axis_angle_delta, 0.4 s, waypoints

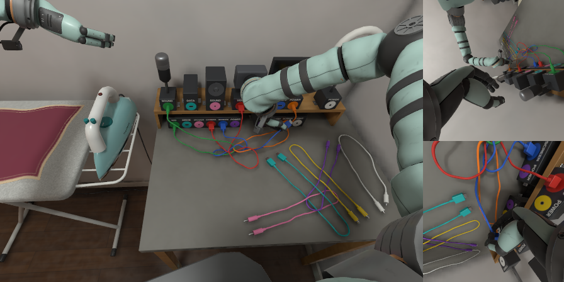R 448 -403 119, -48 -74 -47, 71 -2 -70, 0, tips 14 30 91, 16 44 92, 6 38 52. L 637 47 380, 53 -66 -53, 78 63 0, 20, tips 13 -23 105, 18 -55 105, 4 -56 105. Base. Head -19 46. Camera 122 -27 607, 57 -22 -79, -32 -95 3

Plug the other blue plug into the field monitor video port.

right position: 2.7 -1.4 0.5; rotation: -0.02 0.61 0.79 25.4; gripper: 0.0; thumb: 0.0 0.6 -0.2; index: 0.1 -0.6 -0.3; middle: 0.0 0.0 0.0
left position: 0.0 0.0 0.0; rotation: -0.08 0.01 1.00 0.4; gripper: 2.0; thumb: 0.0 0.0 0.0; index: 0.0 0.0 0.0
base: 0.0 0.0 0.0
